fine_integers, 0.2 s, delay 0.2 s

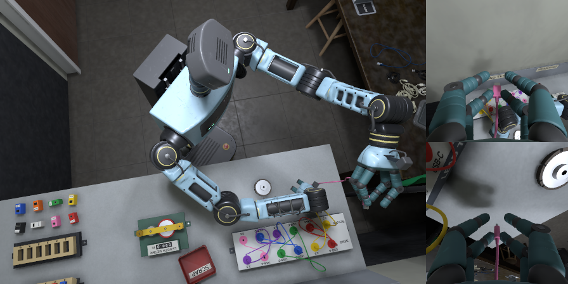R 571 -7 116, 1 26 -97, -100 0 -1, 22, tips 18 -19 131, 19 19 131, -19 11 130, -19 -11 130. L 609 -41 559, 45 -79 -42, -86 -50 2, 23, tips 19 20 131, 19 -19 131, -19 -13 131, -19 14 131. Base. Camera 290 -283 1209, -14 21 -97, 83 56 0
57114,-668,11626,-20802,20747,2673,2240,1846,-1919,13144,1857,1941,13055,-1857,1123,13038,-1857,-1134,13028,60853,-4115,55932,19714,-11184,12440,2325,1858,1998,13110,1857,-1947,13094,-1857,-1307,13081,-1857,1362,13102,0,0,0

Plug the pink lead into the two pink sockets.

53471,-3461,13968,-20258,20713,2058,2212,1845,-1932,13143,1857,1954,13049,-1857,-449,12270,-1857,407,12270,58872,-2111,52488,21424,-8394,10802,2352,1858,1953,13108,1857,-1970,13097,-1857,314,12322,-1857,-297,12342,23,7,-1
